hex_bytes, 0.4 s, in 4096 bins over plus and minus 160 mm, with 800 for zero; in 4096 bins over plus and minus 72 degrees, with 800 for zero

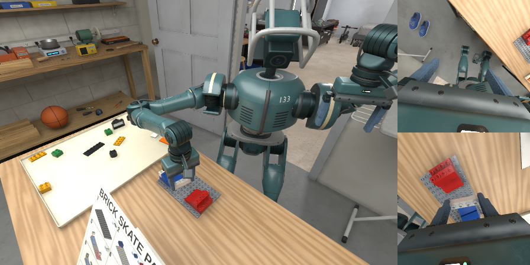R -58 534 433, -1 100 1, -85 0 -53, 63. L 391 305 442, 0 100 0, -97 0 26, 110. Base. Camera 626, 0 60 80, 100 0 0

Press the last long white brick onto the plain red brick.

B826248AB8048056C684B800800800800800800000800800800
